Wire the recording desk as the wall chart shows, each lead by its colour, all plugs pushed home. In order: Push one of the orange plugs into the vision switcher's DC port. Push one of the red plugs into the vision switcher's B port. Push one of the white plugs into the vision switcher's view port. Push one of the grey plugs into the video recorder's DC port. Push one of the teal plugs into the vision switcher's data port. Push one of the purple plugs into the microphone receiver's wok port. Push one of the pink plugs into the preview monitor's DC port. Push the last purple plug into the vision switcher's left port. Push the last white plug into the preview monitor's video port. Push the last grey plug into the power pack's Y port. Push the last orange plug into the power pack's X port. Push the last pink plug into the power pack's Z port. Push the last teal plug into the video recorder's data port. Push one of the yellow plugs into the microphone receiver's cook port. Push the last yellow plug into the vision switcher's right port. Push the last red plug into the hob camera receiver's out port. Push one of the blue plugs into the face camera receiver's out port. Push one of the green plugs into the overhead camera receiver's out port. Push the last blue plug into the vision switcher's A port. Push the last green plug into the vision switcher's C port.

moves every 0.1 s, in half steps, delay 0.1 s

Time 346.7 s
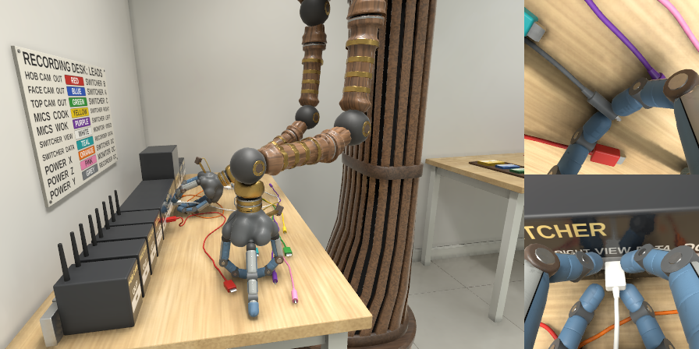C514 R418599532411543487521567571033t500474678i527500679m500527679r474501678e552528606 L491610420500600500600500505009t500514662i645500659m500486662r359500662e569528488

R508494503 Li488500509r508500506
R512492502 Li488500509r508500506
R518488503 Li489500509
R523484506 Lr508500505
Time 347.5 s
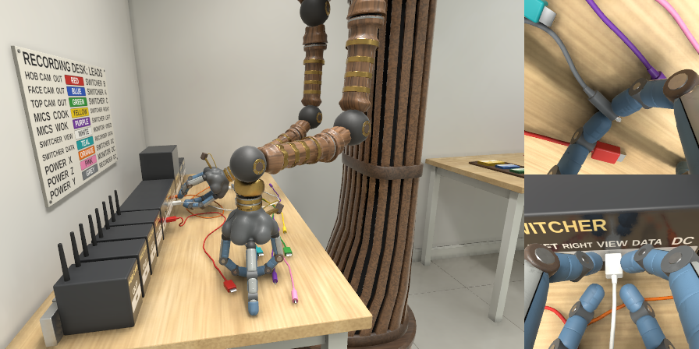C514 R424595533411543487522567571034t500473679i527500679m500527679r474501678e556528612 L491609420500600501600500505008t500514662i635499667m500486661r368500668e568528488

L502480500r508500505
L502474502i496500503r508500505
L501468504r509500505
L502464502
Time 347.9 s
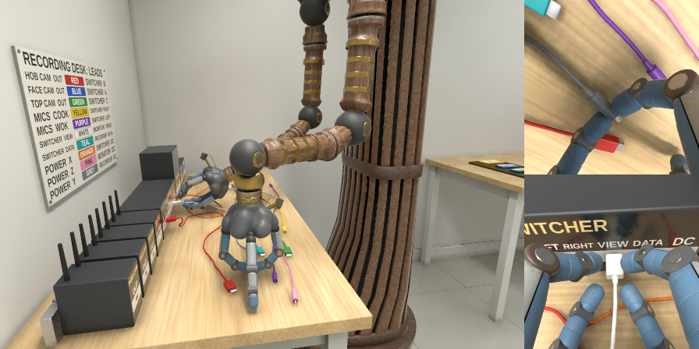C514 R424595533411543487522567571034t500473679i527500679m500527679r474501678e556528612 L491605419500600500600500505008t500514662i630500671m500486661r376500674e569528488

L502466502
L502480502
L502492502r502500501
hold
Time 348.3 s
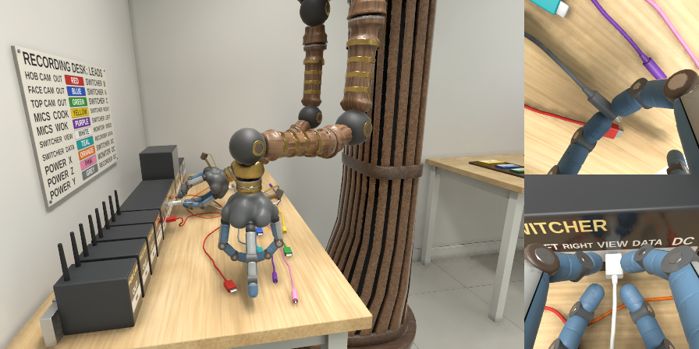C514 R424595533411543487522567571034t500473679i527500679m500527679r474501678e556528612 L491599420500600500600500505008t500514662i628500672m500486661r382500676e570528489

hold
R518486503t500502500i499500500m500498500r501499500 L497490518501506506500t500496498m500506497r501500500
R538472506t500503499i496500498m500495498r503499499 L494480538500514514500t500495497m500508495
R557458511t500501500i499500500m500498500r501500500 L494470556501520522500r501500500
R571448515t500502499i496500498m500496498r503500498 L492466566504522527500t500495496m500508494
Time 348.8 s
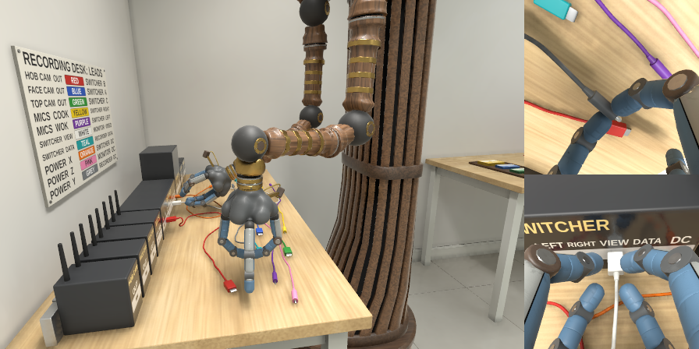C514 R427593533411543487522567571031t500475678i526500678m500525679r475500678e558528615 L490597423495600500600505500008t500513662i628500672m500486661r384500677e574528490

R575442515496502501500t500499501i501500501m500501501r499500501 L490466567506524527500e567498510
R569446514490502502500e530494559 L488470567508526527500
R549462513479504505500 L486472567510526528500m500508495
R528476512469506507500 L486472567510524528500
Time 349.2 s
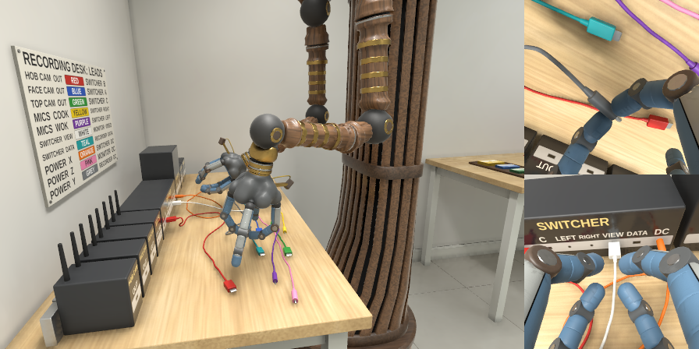C514 R443581536411542486522570568030t500475679i525500678m500524678r475500678e567527628 L487590438476597506595524483007t500513662i628500672m500486661r384500677e589528493

R520482513463506507500 L486472569512524528500
R523484511463506507500 L488474569514524528500
R525482510463504505500 L488474567514524528500
R525484510461502504500 L488476567514524526500
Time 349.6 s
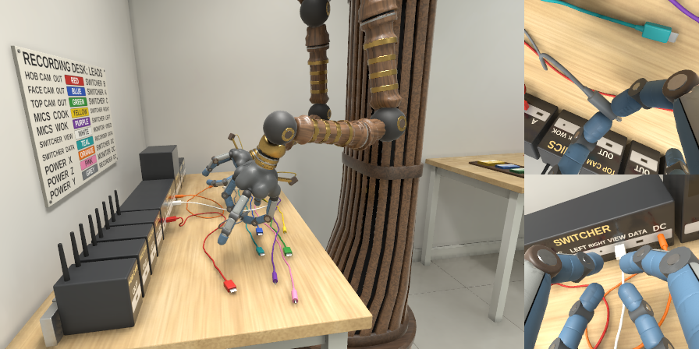C514 R448576538408534480521586547031t500474679i525500679m500525679r474500679e571526635 L483584453460590519584544469007t500513662i628500672m500487661r384500677e599526495

R527484510461500502500 L488478567516524527500
R527484508464498501500 L486478567519524525500
R529486508464496499500 L486480567519524523500
R531486507462496496500 L486482569521526523500
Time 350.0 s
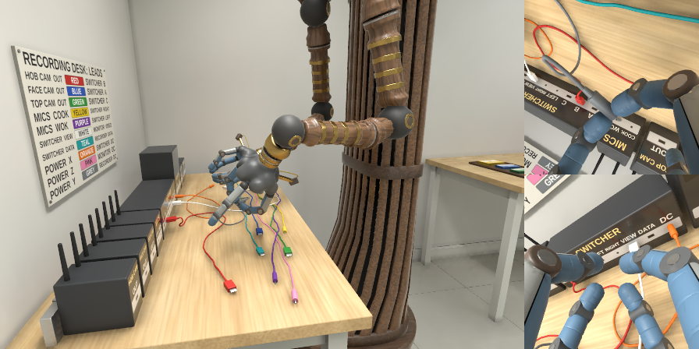C514 R454572540408526472521596521031t500474679i525500679m500525679r474500679e575524642 L480579468449578537568562462007t500513662i628500672m500487661r384500677e604525496

R533486507462494496500 L486482569521524523500
R534486505464494495500 L484482566523524522500
R534488505465494493500 L486486567523524520500
R536490505465492491500 L484488566524524518500
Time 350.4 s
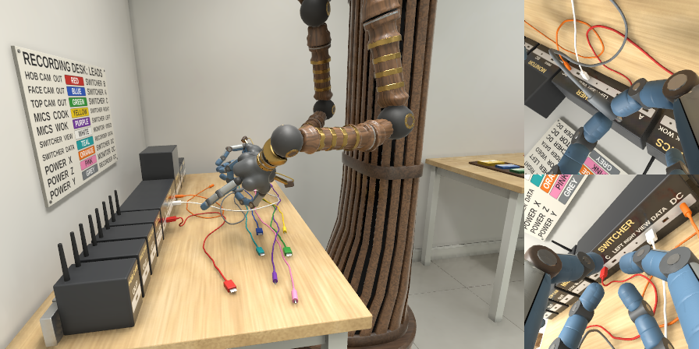C514 R461569541410520462524597494031t500474679i525500679m500525679r474500679e579521649 L476575483446562557549578461007t500513662i628500672m500487661r384500677e604525495

R538490506465490489500e495482546 L484488566524524516500
R540490506466490487500 L484488568526524516500
R539492508466490485500 L484490568526524516500
R539492508468490485500 L484492568526524514500
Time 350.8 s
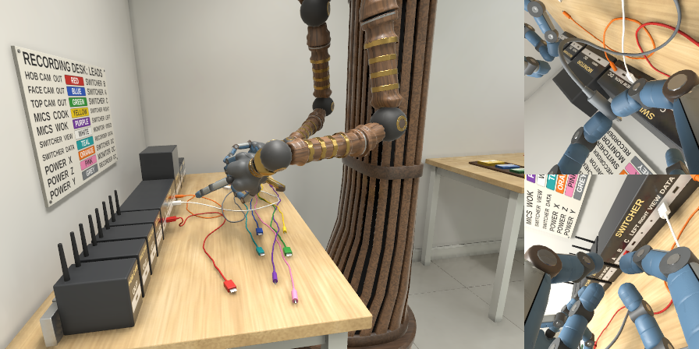C514 R469567541414517451534590471031t500474679i525500679m500525679r474500679e579517659 L472572498451543576532590469007t500513662i628500672m500487661r384500677e597526494

R542494506470490483500 L486494569527524512500
R542496506472490482500 L486494569527522510500
R532496505478492485500 L484494568529522508500
R522498503484494487500 L481496570529524508500
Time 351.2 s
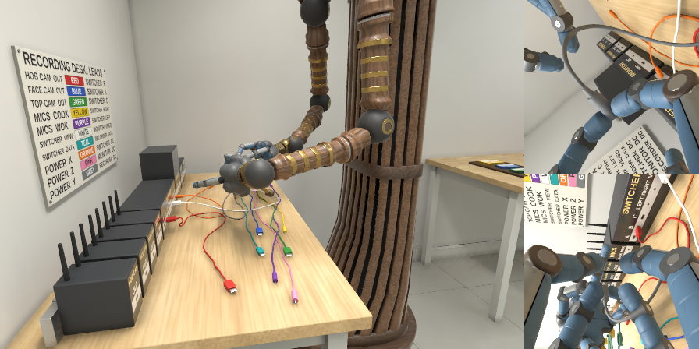C514 R478566542421516440549574454031t500474679i525500679m500525679r475500679e576512670 L469569516465520591518597486007t500513662i628500672m500487661r384500677e583528493

R512500502 L481500570527524506500
L484500566526522504500
L488500553522516503500
L492500537516512502500
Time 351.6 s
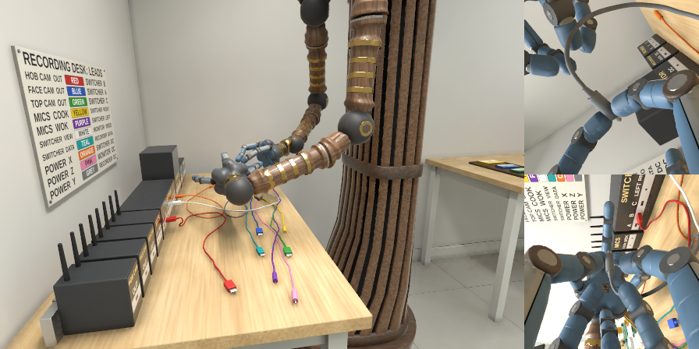C514 R480566543423516438553569451031t500474679i525500679m500525679r475500679e575511672 L465569530479500598513599503007t500513662i628500672m500487661r384500677e571528492

L499498520
hold
L504500499
hold
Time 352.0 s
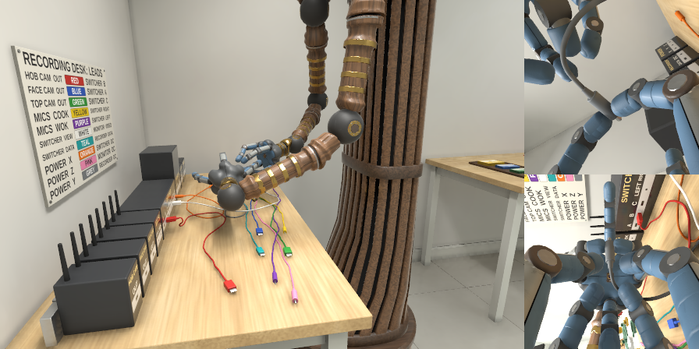C514 R480566543423516438553569451031t500474679i525500679m500525679r475500679e575511672 L464568535484493598512599509007t500513662i628500672m500487661r384500677e565527492

hold
hold
R502498498 L500500498
R503500496
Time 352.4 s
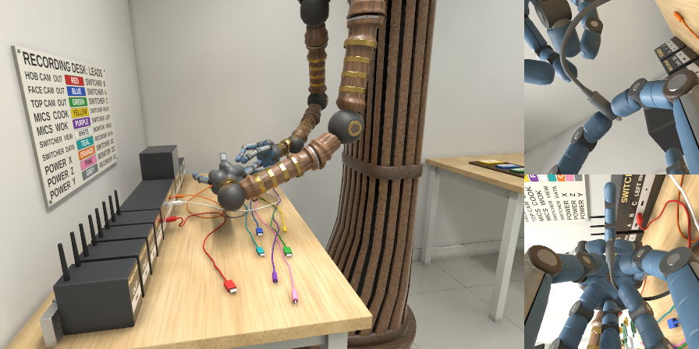C514 R480566543423516438553569451031t500474679i525500679m500525679r475500679e575511672 L464569535484493598512599509007t500513662i628500672m500487661r384500677e565527492

hold
hold
hold
hold
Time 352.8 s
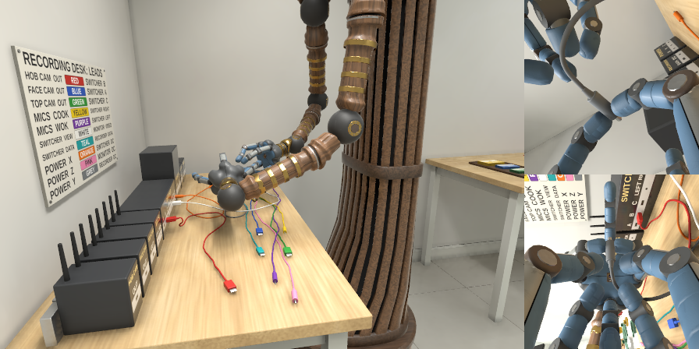C514 R480566542423516438553569451031t500474679i525500679m500525679r475500679e575512671 L464569535484493598512599509007t500513662i628500672m500487661r384500677e565527492

hold
hold
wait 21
R493500493497500504500
R482502485497498506500
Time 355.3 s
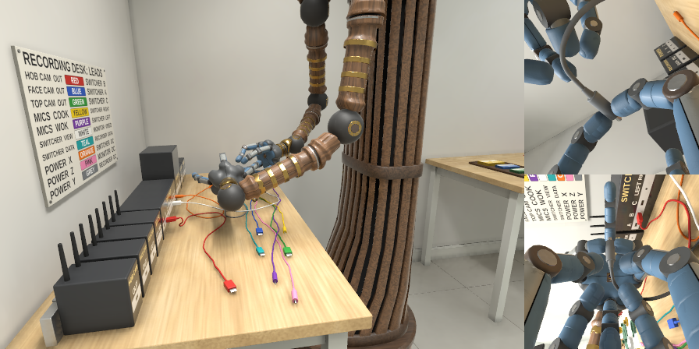C514 R480566542423515438553569451031t500474679i525500679m500525679r475500679e575512671 L464569535484493598512599509007t500513662i628500672m500487661r384500677e565527492

R475502480499498506500
R472502482499500506500m500501500
R479502481
R482502485 L504498499
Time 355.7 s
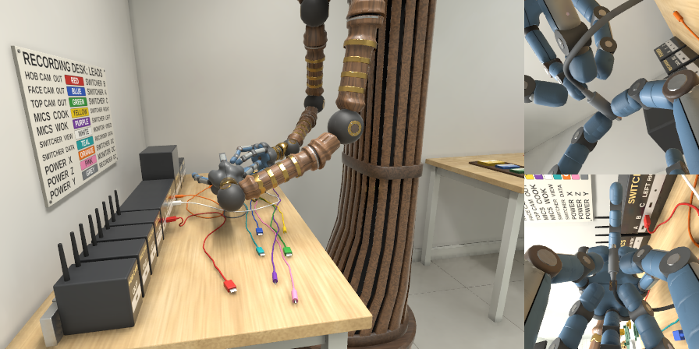C514 R474567538423511437550571450031t500474679i525500679m500525679r475500679e570514668 L464569535484493598513599509007t500513662i628500672m500487661r384500677e565527492

R482500483
R484502485
R491502491
Rm501500500
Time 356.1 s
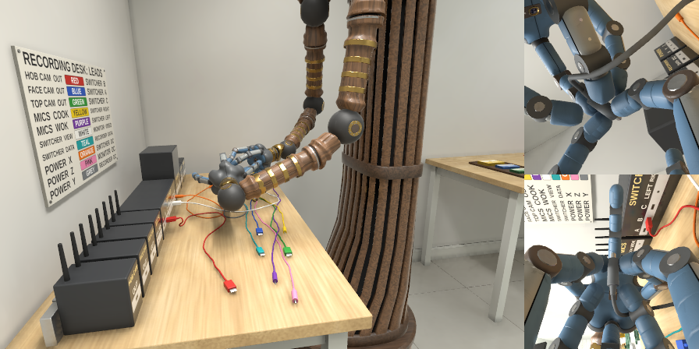C514 R470567535423511437550571450032t500474679i525500679m500526679r475500679e568516664 L464569534484493598512599509007t500513662i628500672m500486661r384500677e565527492

hold
R502498500t500503500i498500500m500497500r503500500
Rt500506500i496500500m500495500r505500500
Ri495500500r505500500 Lt500495497m500509494
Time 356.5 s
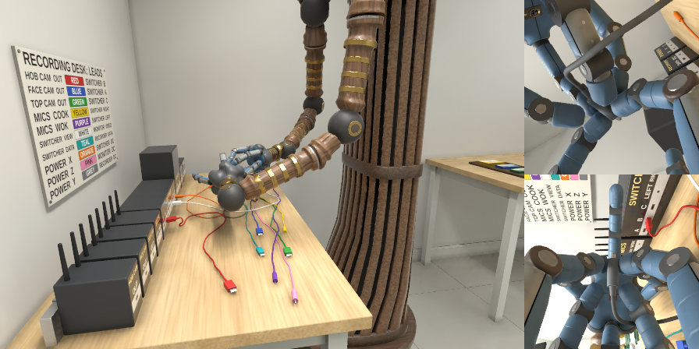C514 R470567535423511437550571450029t500476679i524500679m501524679r476500679e568517663 L464569534484493598512599509007t500513662i628500672m500486661r384500677e565527492

Rt500506500i495500500m499495500r506500500
Rt500506500i495500500m499495500r506500500
Rt500506500i494500500m500495500r506500500
Rt500506499i493500499m500494499r506500499
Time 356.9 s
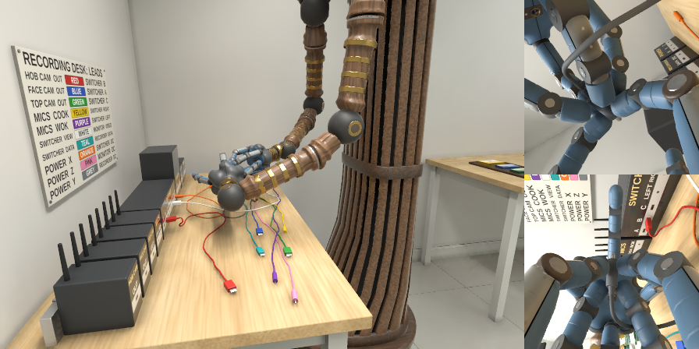C514 R470567535423511437550571450015t500484680i521500680m500518680r482500680e568517663 L464569534484493598512599509007t500513661i628500672m500487661r384500677e565527492

Rt500507499i492500498m500499499r501500499
Rt500504499i491500498
Rt500500499i491500498
Ri490500497
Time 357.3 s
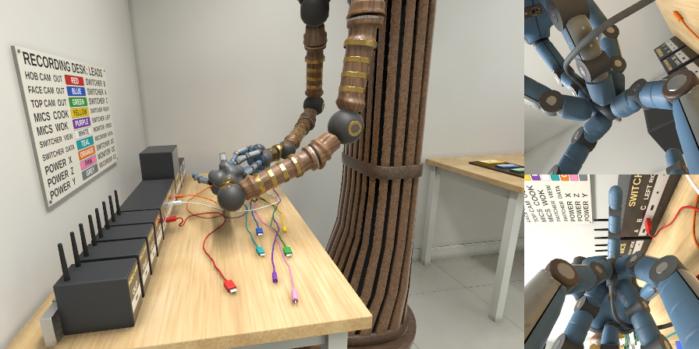C514 R470568535423511438550571450012t500488680i518500681m500519679r482500679e568517663 L464569534484493598512599509007t500512661i628500672m500486662r384500677e565527492

Ri489500497
Ri489500497
Ri488500498 Lt500497499m500510492
Ri487500498
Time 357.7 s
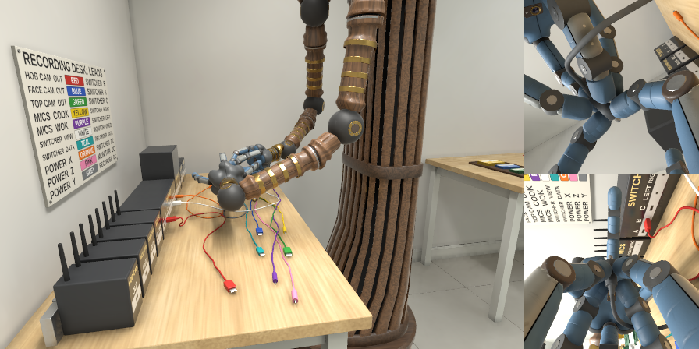C514 R470568535423511438550571451013t500486679i515500683m500519679r482499680e569517663 L464568534484493598512599509006t500512660i628500672m500486662r384500677e565527492

Ri486500497r503501499
Rt500504498i486500491m500493497r509501496
Rt500508495i481500486m500487493r515501492
Rt500510495i477500484m500484492r518501490
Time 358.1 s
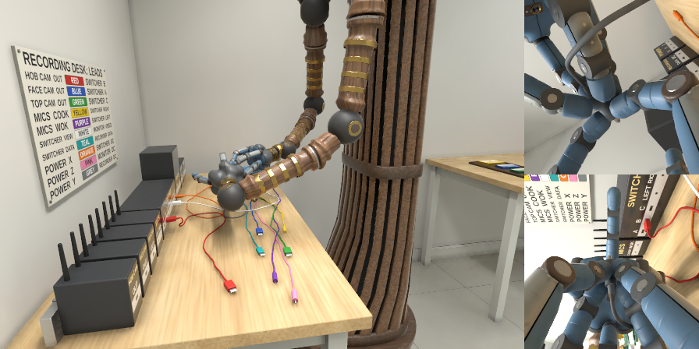C514 R470568536423512438550571451010t500488678i513500684m501517679r482499680e569517663 L464568534484494598512599509006t500512660i628500672m501486662r384500677e565527492

Ri477500485
Lt500498500m499511492
hold
hold
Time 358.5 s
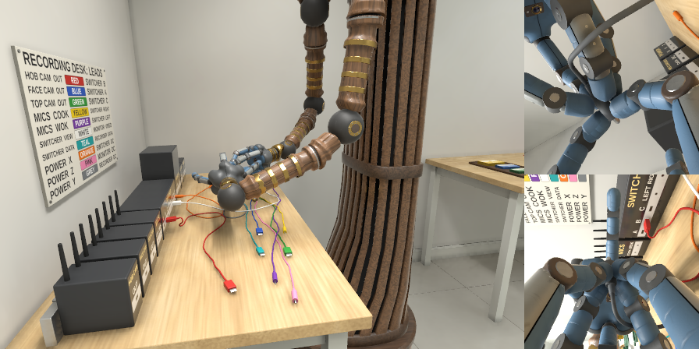C514 R470568536422512438550571451007t500489678i513500682m502516678r483499679e569517663 L464568534484494598512599509007t500512661i628500672m501486662r384500677e565527492

hold
Lm498511491
hold
hold
Lt500499500
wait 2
Rt500506496i480500488m498488493r514501492 Lm498512491
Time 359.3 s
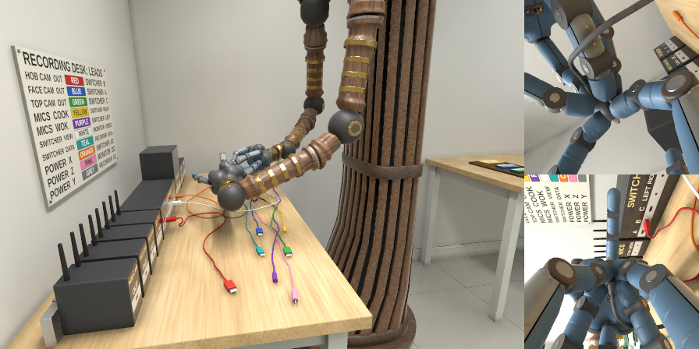C514 R470568536422512438550571451007t500489678i513500682m502516678r483499679e569517663 L464568534484494598512599508007t500512660i628500672m501486662r384500677e565527492

Rt500498499i493500493m498497497r505501496
Rt500489500i507500496m498506500r495501499
Rt500487501i515500500m498510501r492501500
Rt500488502i511500498m499510502r492501501 Lm499512491
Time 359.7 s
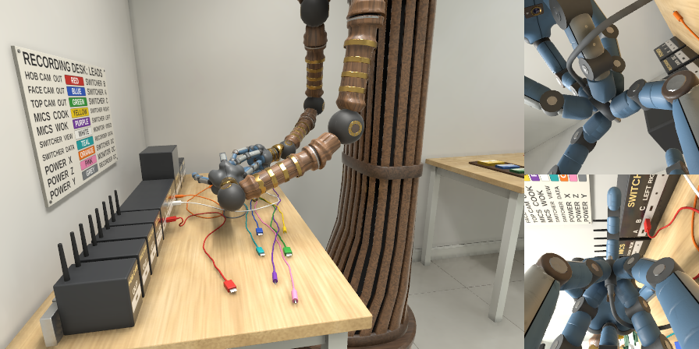C514 R470568535423512438550571451016t500482677i518500680m501518678r480499678e569517663 L464568534484494598513599508007t500513661i628500672m500486661r384500677e565527492

Rt500495501i508500498m499508501 Lt500497499
Ri504500497m499506501r498500500 Lt500495497m500509493
Ri500500499
Ri498500501
